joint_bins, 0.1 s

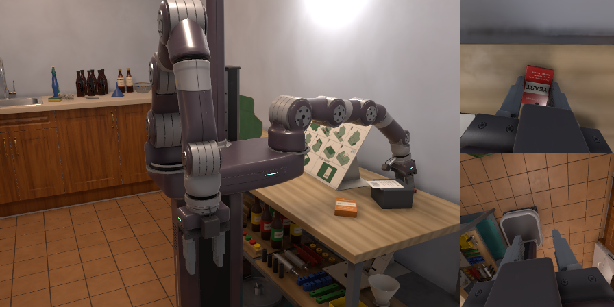R joints 6 27 11 124 0 19 -6, 370 -219 163, -1 0 -100, 0 -100 0, 50. L joints 98 93 -9 41 7 41 -22, -6 807 17, 4 26 -96, 98 -17 0, 44. Torso joints 762. Base. Camera 1038 -478 602, -87 41 -28, 43 90 -1

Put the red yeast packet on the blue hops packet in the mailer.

128 128 128 128 128 128 128 136 128 125 129 132 128 126 128 105 128 128 128 128
